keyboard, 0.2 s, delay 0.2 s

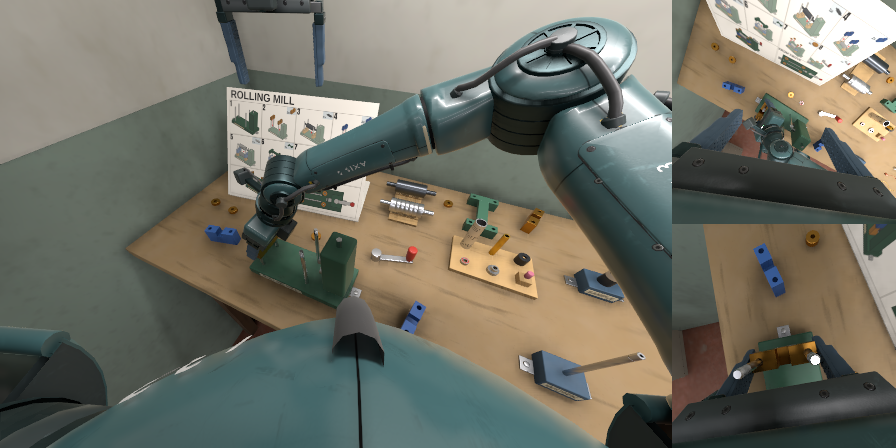R -159 395 307, -40 90 18, 41 0 91, 76. L -86 105 408, -1 100 0, 100 1 -7, 110. Base. Head 4 48. Camera 471, 0 74 67, 100 0 0

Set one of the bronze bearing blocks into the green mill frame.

R> d1 f12 x11
